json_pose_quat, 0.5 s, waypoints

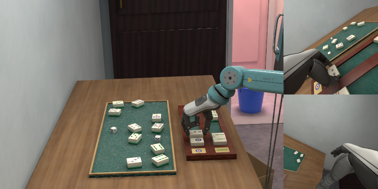R 470 24 1391, 0 0 -100, 100 0 0, 96, tips 15 -12 123, 21 106 124, 4 106 125. L 344 390 845, 8 -19 -98, -94 -34 -1, 22, tips 15 -21 124, 15 -70 126, 6 -44 63. Base. Camera 33 1584 1424, 35 -87 -35, -93 -36 -5
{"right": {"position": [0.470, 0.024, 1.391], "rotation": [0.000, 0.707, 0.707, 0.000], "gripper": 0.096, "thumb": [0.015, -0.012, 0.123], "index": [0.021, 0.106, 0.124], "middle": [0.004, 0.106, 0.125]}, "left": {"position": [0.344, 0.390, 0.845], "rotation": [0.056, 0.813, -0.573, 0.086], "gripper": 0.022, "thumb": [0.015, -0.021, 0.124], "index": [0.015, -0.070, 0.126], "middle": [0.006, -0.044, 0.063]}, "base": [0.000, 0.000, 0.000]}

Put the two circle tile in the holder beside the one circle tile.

{"right": {"position": [0.469, 0.025, 1.391]}, "left": {"position": [0.343, 0.392, 0.836], "gripper": 0.007, "thumb": [0.016, -0.034, 0.122], "index": [0.017, -0.056, 0.123], "middle": [0.006, -0.045, 0.063]}}
